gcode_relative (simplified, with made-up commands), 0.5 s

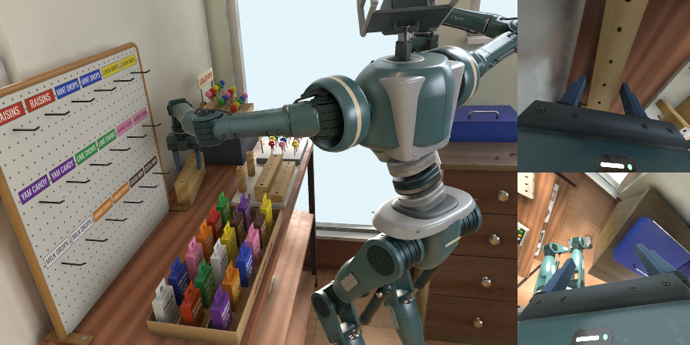R 296 -426 300, 0 0 -100, 0 -100 0, 110. L 581 397 88, 0 0 -100, -61 -80 0, 62. Base. Camera -682 865 686, 77 -46 -44, -54 -84 -9

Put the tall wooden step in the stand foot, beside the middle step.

T2 G91 G1 X-0.2 Y-0.5 Z-12.4 A0.5 B-0.1 C0.0 S61.6
